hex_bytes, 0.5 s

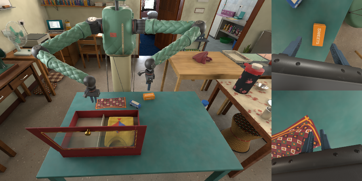R -329 766 785, 0 100 0, -100 0 9, 19. L 124 659 878, 0 100 0, -7 0 100, 80. Base. Camera 813, 2 63 78, 100 -3 0

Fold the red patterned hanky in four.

80C7F98177FD7FE6A7D4A7318467C980D809825454800800800
